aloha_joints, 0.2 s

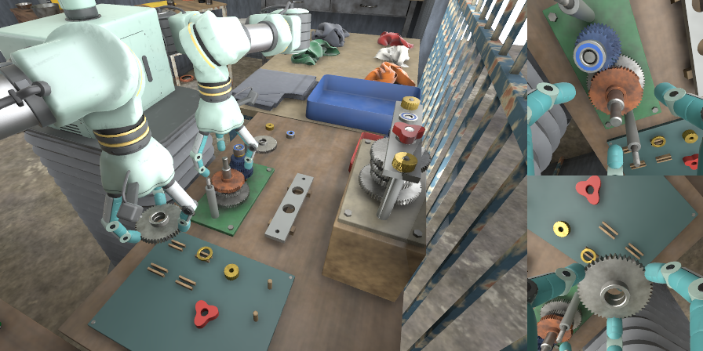R joints 114 60 -97 132 -109 113 28, 353 -265 151, 0 0 -100, -99 -12 0, 68, tips 0 -41 146, 36 20 146, -37 21 146. L joints 95 5 -81 110 -124 120 72, 358 -58 122, 0 0 -100, 99 12 0, 88, tips 0 52 146, 45 -26 146, -45 -26 146. Torso joints 261. Base. Camera 620 -465 494, -29 69 -66, 93 37 -2
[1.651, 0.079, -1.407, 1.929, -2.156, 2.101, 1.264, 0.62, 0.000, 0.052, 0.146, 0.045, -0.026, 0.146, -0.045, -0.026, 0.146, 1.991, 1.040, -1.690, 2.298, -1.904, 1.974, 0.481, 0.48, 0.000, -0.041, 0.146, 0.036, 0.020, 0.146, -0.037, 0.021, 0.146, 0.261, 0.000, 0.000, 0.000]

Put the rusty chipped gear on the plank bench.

[1.600, 0.082, -1.446, 1.946, -2.199, 2.065, 1.288, 0.62, 0.000, 0.052, 0.146, 0.045, -0.026, 0.146, -0.045, -0.026, 0.146, 1.994, 1.040, -1.689, 2.298, -1.902, 1.976, 0.480, 0.37, 0.000, -0.021, 0.140, 0.011, 0.005, 0.136, -0.010, 0.004, 0.136, 0.261, 0.000, 0.000, 0.000]
